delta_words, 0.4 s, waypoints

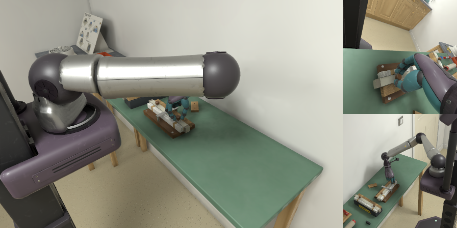R 3 527 766, -1 100 0, -100 -1 8, 17, tips 14 32 125, 24 62 125, 7 65 125, -10 43 56, -22 42 50. Base. Camera 594, -3 56 83, 100 5 0

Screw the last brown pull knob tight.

R away 1 ccw 54 open 8t501494499i500504500m499502500r500497508l500498505 B500500500
